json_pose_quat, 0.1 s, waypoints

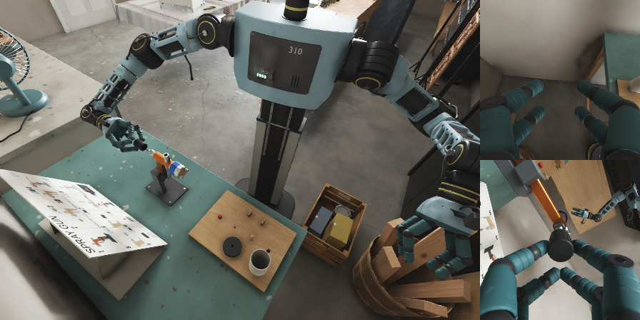R 387 -380 1021, 18 98 0, -86 16 48, 21, tips 19 -18 130, 19 20 131, -19 6 127, -19 -6 127. L 442 438 1092, 70 -6 -71, -9 -100 0, 39, tips 19 28 131, 19 -27 131, -19 -27 131, -19 27 131. Base. Camera 741 143 1559, -61 -24 -75, -41 91 4
{"right": {"position": [0.387, -0.380, 1.021], "rotation": [0.412, -0.303, 0.641, 0.573], "gripper": 0.021, "thumb": [0.019, -0.018, 0.130], "index": [0.019, 0.020, 0.131], "middle": [-0.019, 0.006, 0.127], "ring": [-0.019, -0.006, 0.127]}, "left": {"position": [0.442, 0.438, 1.092], "rotation": [0.015, 0.923, -0.040, 0.382], "gripper": 0.039, "thumb": [0.019, 0.028, 0.131], "index": [0.019, -0.027, 0.131], "middle": [-0.019, -0.027, 0.131], "ring": [-0.019, 0.027, 0.131]}, "base": [0.000, 0.000, 0.000]}

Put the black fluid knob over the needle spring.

{"right": {"position": [0.388, -0.371, 1.017], "rotation": [0.408, -0.297, 0.641, 0.579], "gripper": 0.007, "thumb": [0.019, -0.006, 0.126], "index": [0.019, -0.001, 0.124], "middle": [-0.019, 0.001, 0.123], "ring": [-0.019, 0.000, 0.124]}, "left": {"position": [0.442, 0.440, 1.091], "rotation": [0.023, 0.923, -0.040, 0.382], "gripper": 0.040, "index": [0.019, -0.028, 0.131]}, "base": [0.000, 0.000, 0.001]}
